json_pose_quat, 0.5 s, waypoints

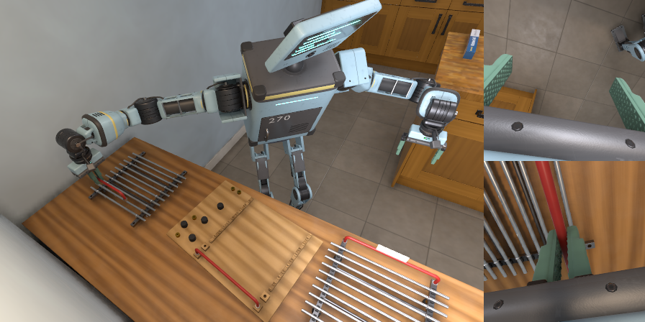R 189 -821 978, -1 0 -100, 72 -69 0, 9. L 399 402 980, 0 0 -100, -64 -76 1, 110. Base. Camera 1002 -342 1754, -70 9 -71, 20 98 -8
{"right": {"position": [0.189, -0.821, 0.978], "rotation": [0.000, 0.921, 0.391, -0.004], "gripper": 0.009}, "left": {"position": [0.399, 0.402, 0.980], "rotation": [0.002, 0.939, -0.343, -0.002], "gripper": 0.110}, "base": [0.000, 0.000, 0.000]}

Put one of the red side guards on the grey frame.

{"right": {"position": [0.230, -0.825, 0.894], "gripper": 0.000}, "left": {"position": [0.399, 0.401, 0.980], "rotation": [0.003, 0.939, -0.343, -0.002]}}
